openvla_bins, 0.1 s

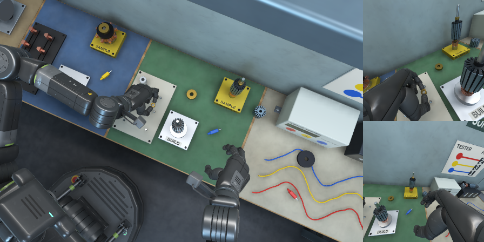R 100 104 781, -25 -14 96, 75 -65 11, 55, tips 15 12 124, 24 82 126, 6 81 126, -10 40 66, -21 39 59. L -95 -53 983, 30 30 91, -44 89 -14, 4, tips 18 -32 106, 18 -59 108, 7 -44 67, -10 -41 60, -21 -40 54. Camera 1800, 0 -16 -99

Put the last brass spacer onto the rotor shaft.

128 128 128 128 128 128 145 128 128 128 128 128 128 128 128 128 128 128 128 128 128 128 135 133 112 128 128 131 5 128 128 128 128 128 128 128 128 128 128 128 128 128 128 128
